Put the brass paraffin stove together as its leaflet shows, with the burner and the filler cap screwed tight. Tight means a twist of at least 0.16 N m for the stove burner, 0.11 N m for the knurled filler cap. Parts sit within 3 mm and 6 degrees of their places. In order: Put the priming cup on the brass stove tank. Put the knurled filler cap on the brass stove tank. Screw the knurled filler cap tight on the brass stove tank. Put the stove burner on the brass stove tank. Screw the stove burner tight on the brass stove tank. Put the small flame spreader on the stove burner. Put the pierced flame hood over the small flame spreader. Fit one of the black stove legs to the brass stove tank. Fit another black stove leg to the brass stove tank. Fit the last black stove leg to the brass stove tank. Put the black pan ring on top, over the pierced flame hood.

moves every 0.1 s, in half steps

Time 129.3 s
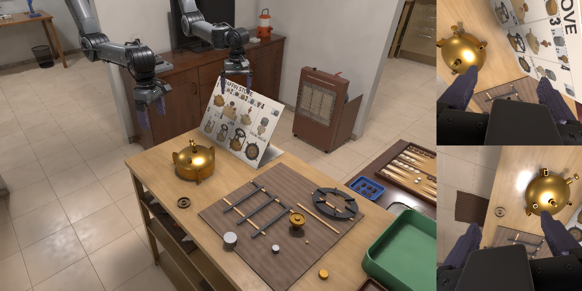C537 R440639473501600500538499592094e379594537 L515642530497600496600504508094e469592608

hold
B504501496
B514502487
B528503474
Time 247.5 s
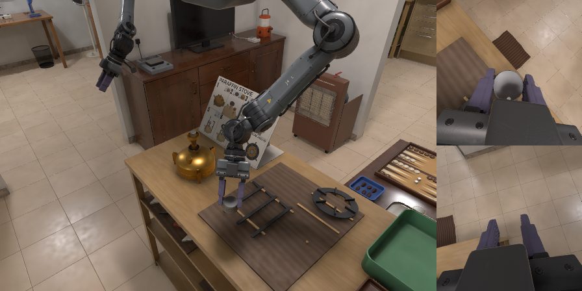C537 R368642545447577464444500583036e391556644 L505666398488577438402500518045e574557438

L498450499
L500472500
L501488498
hold
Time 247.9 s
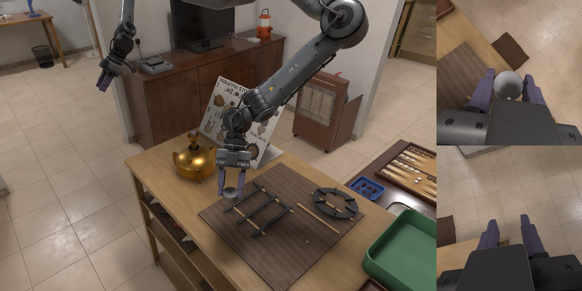C537 R368641545447577464444500583036e391556644 L505658398488577438402500518045e575551436

hold
hold
hold
B496499495
B484498482
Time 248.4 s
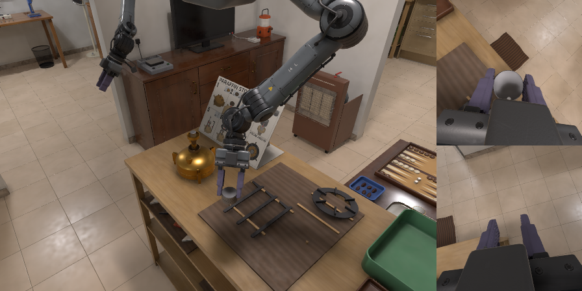C537 R368641547446576465445500584036e392556645 L504658398487577438402500519045e575551436

B469497465
B456496451
B449496444
B448496443
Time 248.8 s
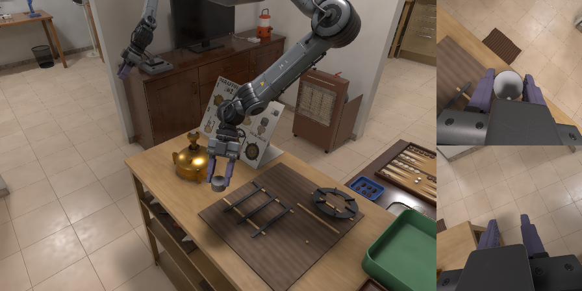C537 R384642581441577474459500591036e419556671 L495659413478577441406500534045e571552438

B455496449
L498498499 B466496462
B482498479
B492498490
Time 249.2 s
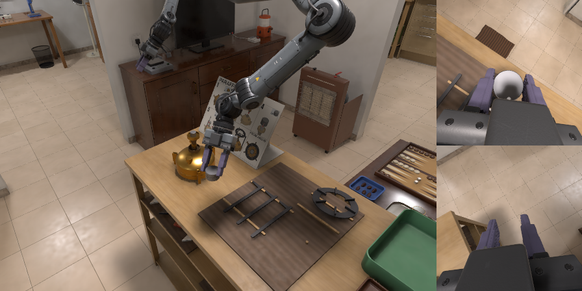C537 R397642602439577479468500595036e445556690 L491659423472577443410500544045e568552441

B488495484
B473490468
B459485453
B452482445
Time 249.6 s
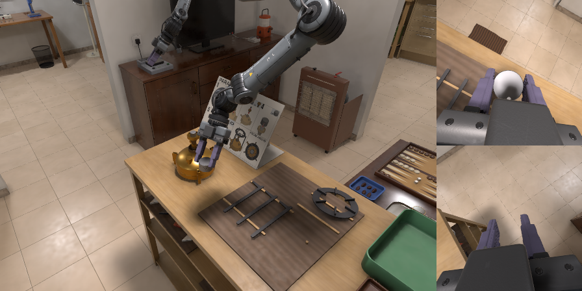C537 R411642625437577486479500598036e464556705 L484658437466577447415500553045e564552446

B451482444
B456484450
B467488462
B482493478
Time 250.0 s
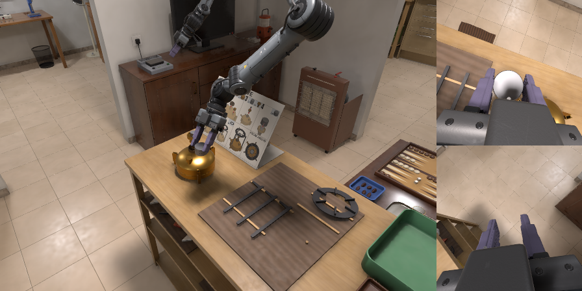C537 R432642652436577495492500600036e500556726 L480659456460578451423500564045e559552455

hold
hold
hold
hold
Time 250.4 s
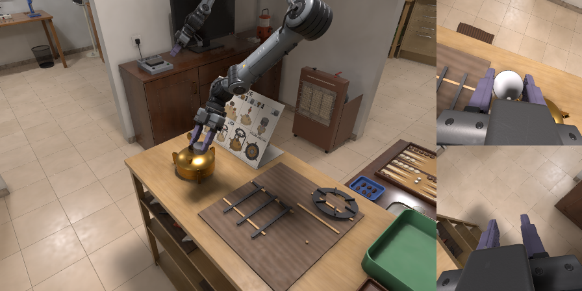C537 R433641653436576495493500600036e502556727 L479658457459577452424500565045e559551455

hold
hold
L494500519500506500500
L489502543500514500500
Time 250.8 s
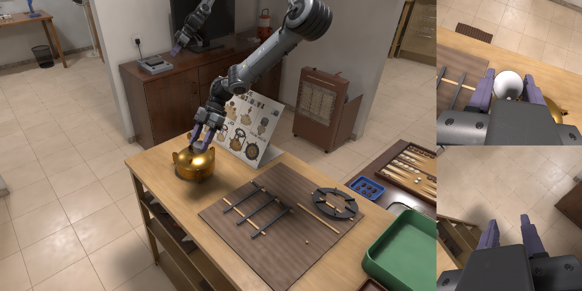C537 R433642653436577495493500600036e502556727 L478658460457577453426500567045e558552455

L484506568500520500500
L479506582500526500500
L478500584500530500500
L479494580500532500500
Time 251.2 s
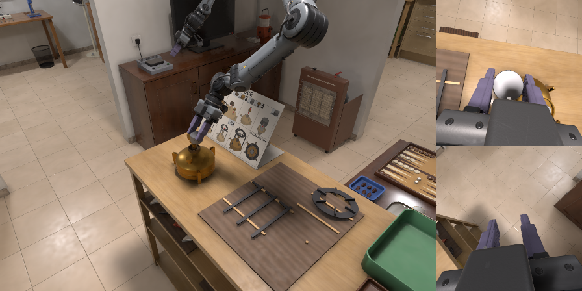C537 R433641654436577496493500600036e502556728 L473659478449578463442500581045e558558458

L481488571502532501500
L483488565502530501500
L485500561500522500500
L486516559501512498500
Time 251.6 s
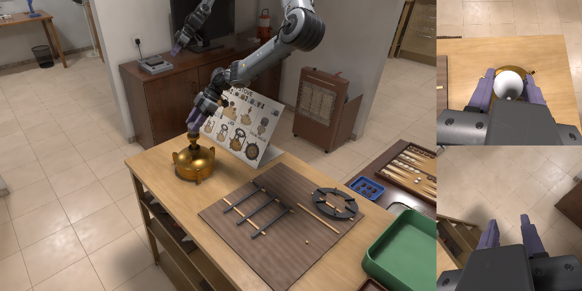C537 R433642653436577495493500600036e502556728 L470658492443578474458499591045e557561459

L489520546500506500500e486534519
L494516529
L497510513
hold
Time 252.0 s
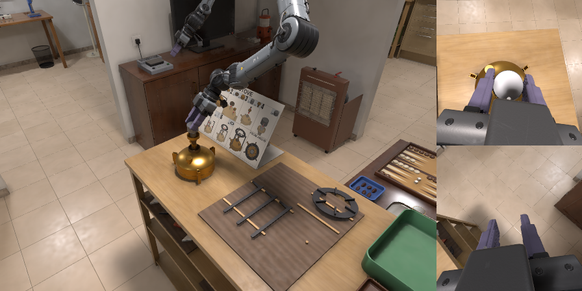C537 R433642654436577495493500600036e502556727 L468662498442578475460500592045e555567463

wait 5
L498500499
hold
hold
hold
hold
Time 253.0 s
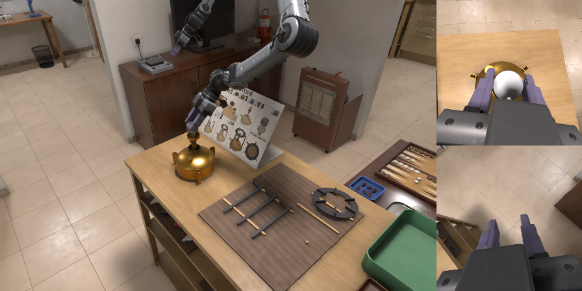C537 R433641653436577495493500600036e502556728 L468662497442578475460500592045e554567463

L502504501
L502508501502500501500
L502510501
L501510498
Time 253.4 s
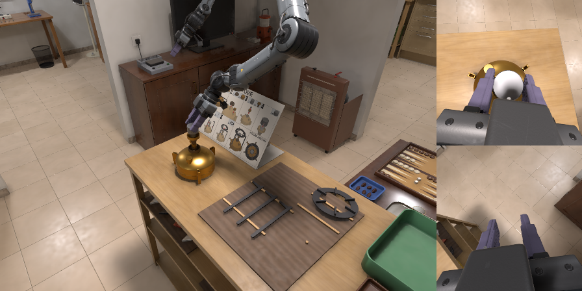C537 R433642653436577495493500600036e502556728 L468663498442577476460499592045e555568464

L501508498
L500508500
L500508500
L500508500
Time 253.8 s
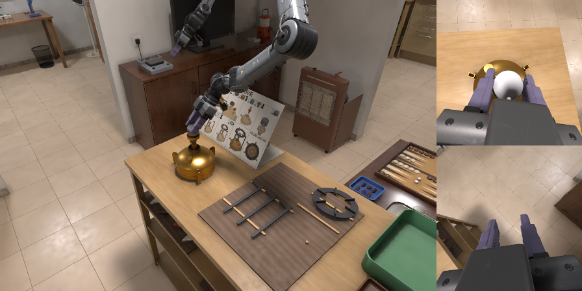C537 R433641654436577495493500600036e502556728 L468665498442577476460499592045e555569464

L500510500
L499510502
L500508500
L501508498
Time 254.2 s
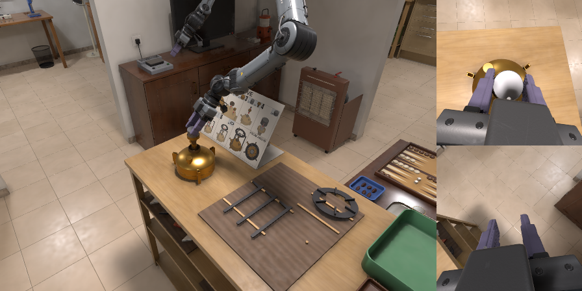C537 R433641653436577495493500600036e502556728 L468667498442577476460499592045e554570465

L500508500
L500506503
hold
L500502500
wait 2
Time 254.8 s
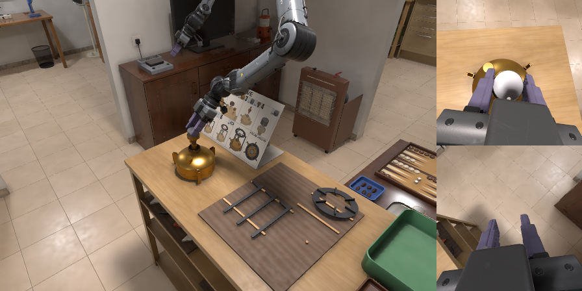C537 R433642653436577495493500600036e502556728 L468668498442577475460499592045e554571466

R500498500 L500500500
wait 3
L500500500500500500515
hold
hold
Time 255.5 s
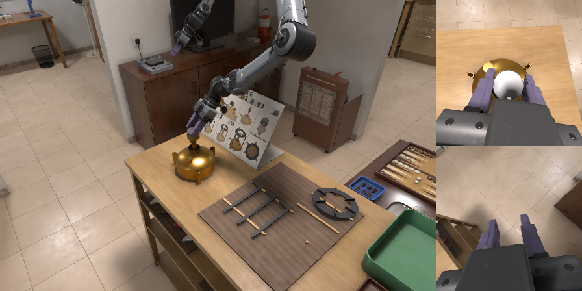C537 R433641653436577495493500600036e502556728 L468668498442577475460499592045e554571466

hold
hold
hold
L502492501
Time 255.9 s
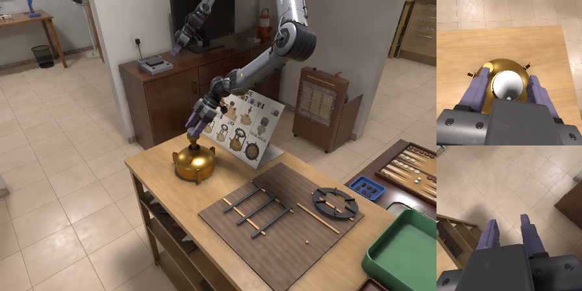C537 R433641653436577495493500600036e502556728 L468668498442577475460499592060e554571466

L510472504
L521456500
L537450487500496500500
L553462472499492502500
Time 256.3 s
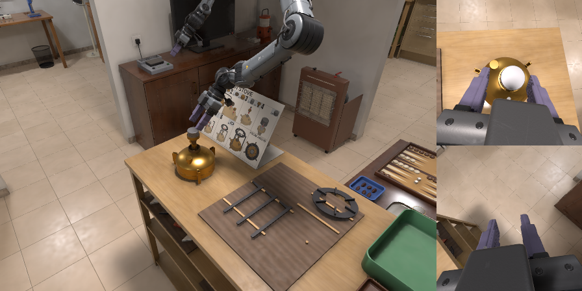C537 R433641653436577495493500600036e502556728 L473660497442578475459499591060e557564462

L565500456497490503500
L573534447497490503500
L572548444497488503500
L570554444499488504500
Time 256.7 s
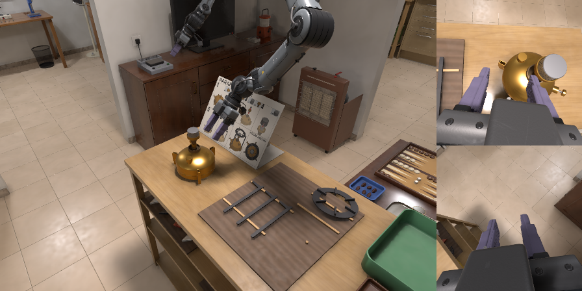C537 R433641653436577495493500600036e502556728 L490666484443576468451499587060e563560460

L567558447497488503500
L567558447497488503500
L567560447499488502500
L567560447499490502500e510522516
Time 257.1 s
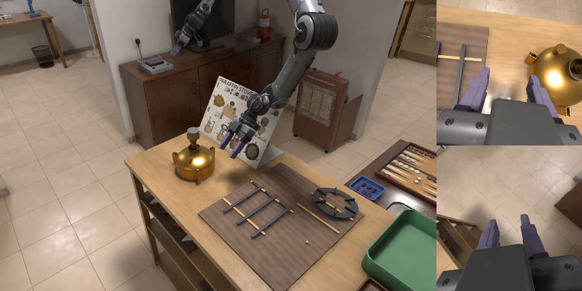C537 R433641653436577495493500600036e502556728 L506679472444574462443499582060e567564463

L564558450497490503500
L560558452497490503500
L560558454497492500500
L555554458498494499500
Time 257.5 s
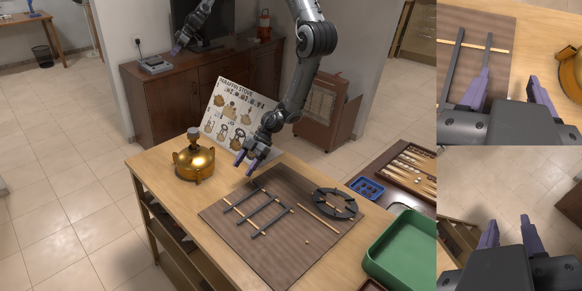C537 R433641653436577495493500600036e502556728 L518691463445572458438499579060e570570468

L550554461500496500500
L544548467
L534536476500498500500
L520522483
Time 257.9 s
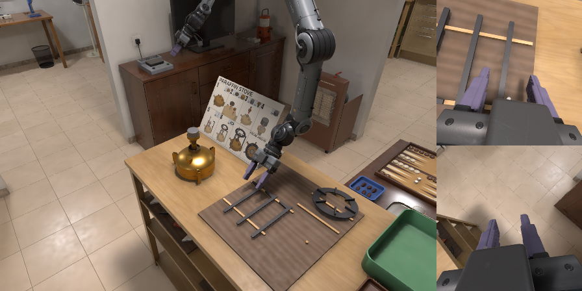C537 R433641653436577495493500600036e502556728 L528702455446572457437499577060e572577475

L509510492
hold
hold
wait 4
L499502502
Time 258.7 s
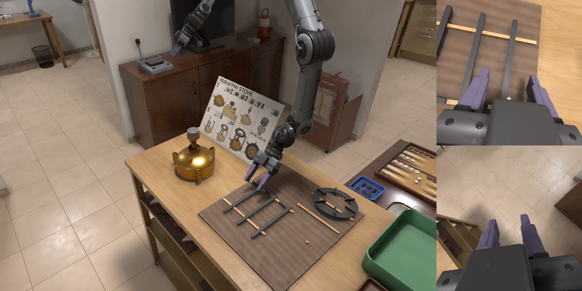C537 R433641653436577495493500600036e502556728 L529702455446572456437499577060e572578476

hold
hold
hold
L492514493498500499474
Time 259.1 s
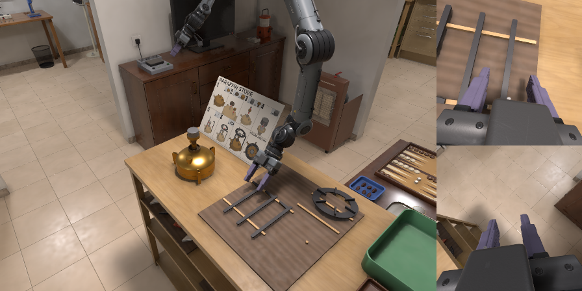C537 R433641653436577495493500600036e502556728 L528703455446572456437500577060e572578476

L486526485
L482532484
L482532484
L482528487
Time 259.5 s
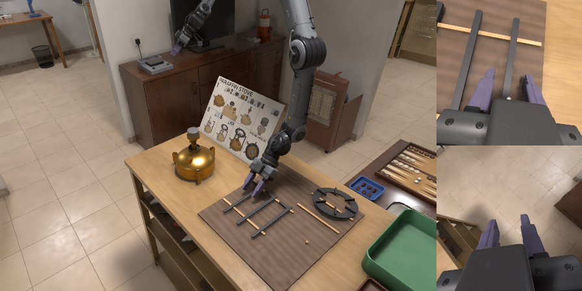C537 R433641653436577495493500600036e502556728 L525709451446572456437500577044e569584482

L488520490
L495512493
L498504499
L500500500499500502500
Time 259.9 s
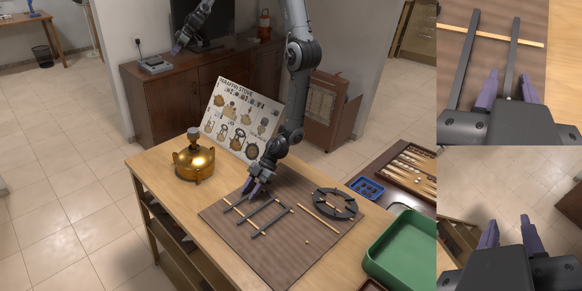C537 R433641653436577495493500600036e502556728 L523712450447572456437500577034e567587485

hold
hold
hold
L500500500500500500466
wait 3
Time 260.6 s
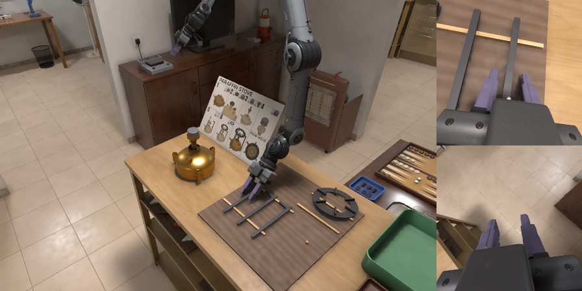C537 R433641653436577495493500600036e502556728 L523712450446572456437500577034e567588486

hold
hold
hold
hold
L500496500
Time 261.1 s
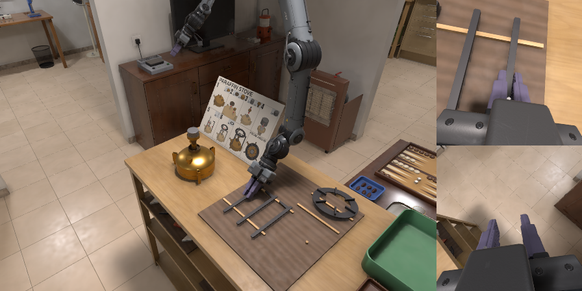C537 R433641653436577495493500600036e502556728 L523712450446572456437500577011e567588486

L500474500e504472464
L498450499501504498500
L495432506502520494500
L487430521506538490500
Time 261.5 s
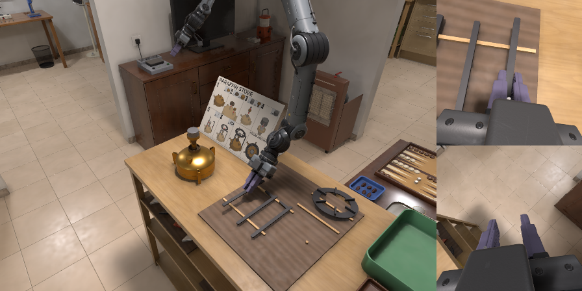C537 R433641653436577495493500600036e502556728 L523703451445573460442501581011e569577474

L483448532510554485500
L480470538510564482500
L483478541507568480500
L486480541504570477500
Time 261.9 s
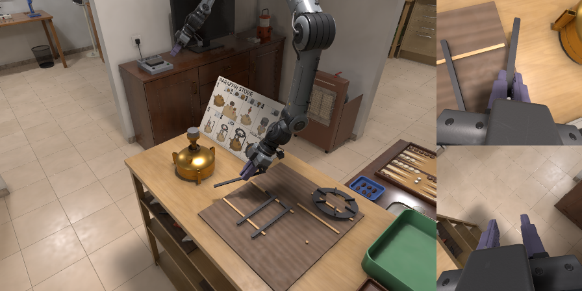C537 R433641654436576495493500600036e502556728 L519694459445583490484501599011e565562461

L486480538501570477500
L484478539498572477500
L487478539494572476500
L488476535491574477500
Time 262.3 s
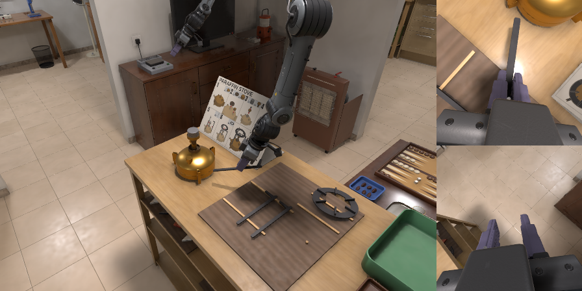C537 R433641653436576495493500600036e502556728 L516689468462592514537501593011e558551455

L488476535487576478500
L485476532484576481500
L487476531482576481500
L485476529479578485500e466494497
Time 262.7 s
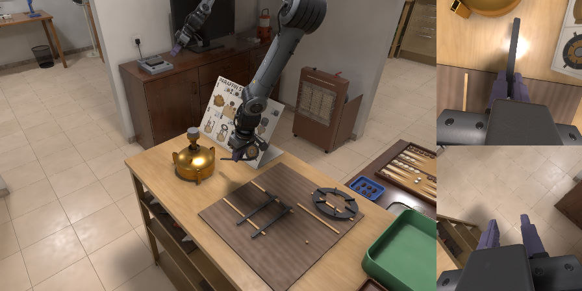C537 R433641653436576495493500600036e502556728 L514685474484597518578501563011e553547453

L484476528477578490500
L482478527474578493500
L483478525474578496500
L479478524473578501500
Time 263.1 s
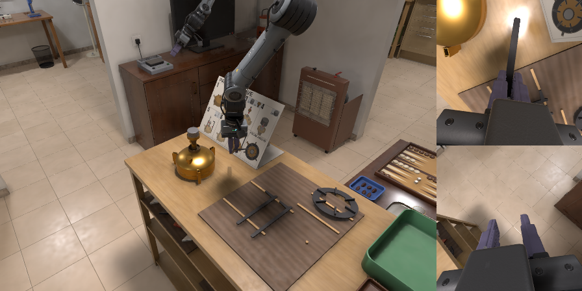C537 R433641654436576496493500600036e502556728 L511679481499600502600501499011e547548453

L478480523475576505500
L478480523477576509500
L476480522475576513500
L478482523478576516500
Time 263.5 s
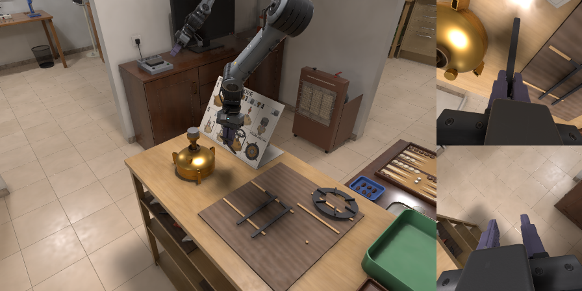C537 R433641653436577495493500600036e502556728 L505674486489598485582501443011e546549454

L479482524483576520500
L478482523485574521500
L479484524488572524500
L479484527492572525500e510492498
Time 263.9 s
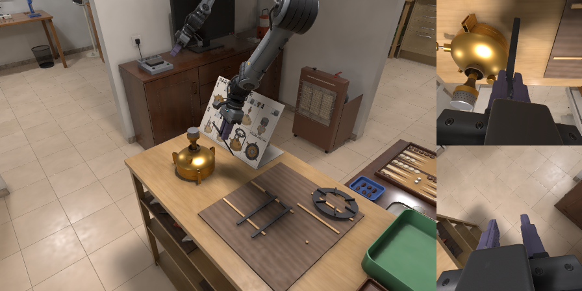C537 R433641653436577495493500600036e502556728 L501671491469594485544501410011e549547453

L481484526496572526500
L478484526499572526500
L481484528502570525500
L484482531505570525500
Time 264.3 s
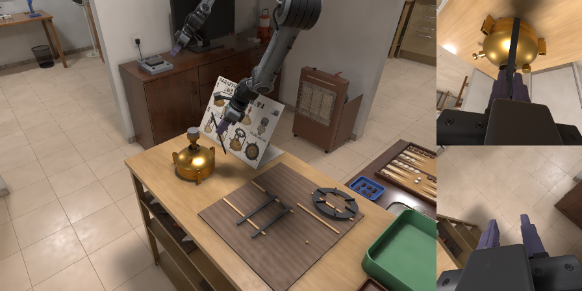C537 R433641653436577495493500600036e502556728 L496667498447584510483501401011e551545452

L485484532509568523500
L486488535511566520500
L479502545511558518500
L473516556511548515500
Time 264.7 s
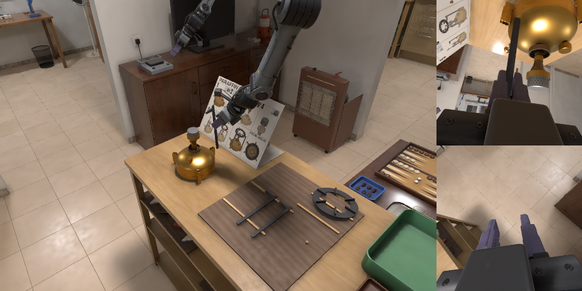C537 R433641653436577495493500600036e502556728 L493666506447574542438500421011e549545452

L474520552508534509500
L481518534505518504500
L491510516
L498502506502502501500
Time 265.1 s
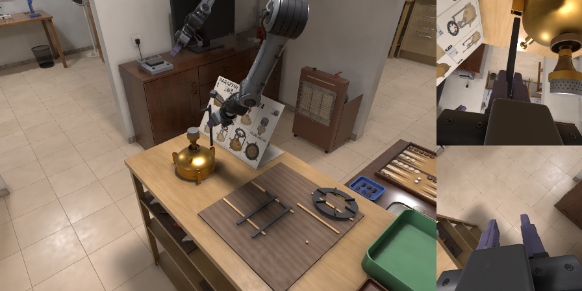C537 R433641653436577496493500600036e502556728 L489669514452570553426500433011e544551455

hold
hold
hold
L501502498
L501506498498500499500
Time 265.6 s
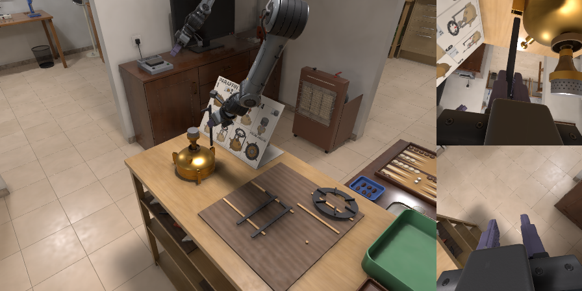C537 R433641653436577495493500600036e502556728 L489670514452569554426500433011e544552455

L503508500
L500508500
L500510500
L500510500
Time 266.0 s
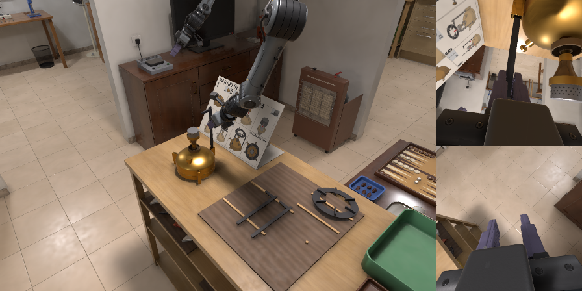C537 R433641653436577495493500600036e502556728 L489672514452570553426500433011e543553456

L500510500
L500508500
L500508500e490506502
L501510498
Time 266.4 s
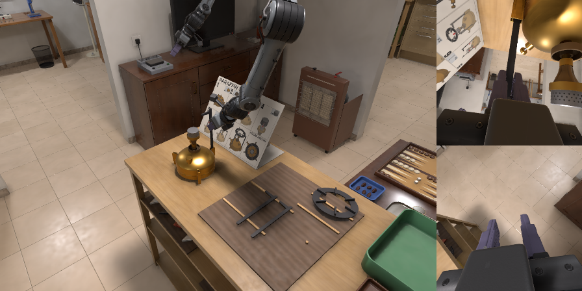C537 R433641653436577495493500600036e502556728 L489674514452570553426500433011e542554456

L500510500
L500510500
L500510500
L500508500
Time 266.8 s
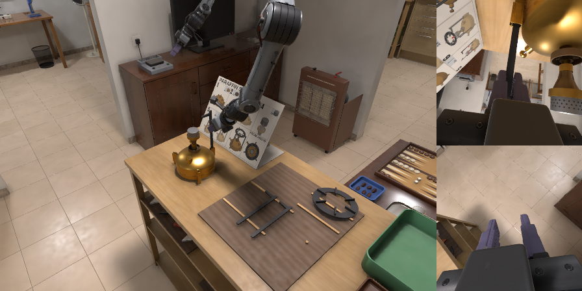C537 R433641653436576495493500600036e502556728 L489676514452570553426500433011e541556457

L500508500
L500510500
L500510500
L500508500
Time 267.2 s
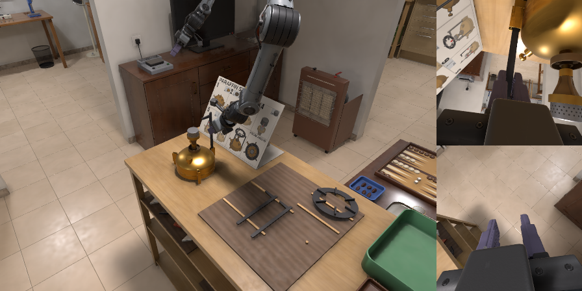C537 R433641653436577495493500600036e502556728 L489678514452570553426500433011e540558458

L500508500
L501510498
L501510498
L500510500
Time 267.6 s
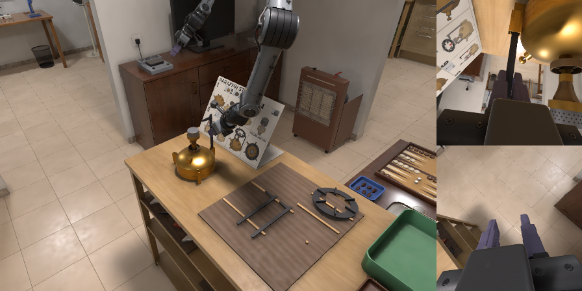C537 R433641653436577495493500600036e502556728 L489681514452570553426500433011e540560459

L500510500
L500508500
L501508498
L500510500
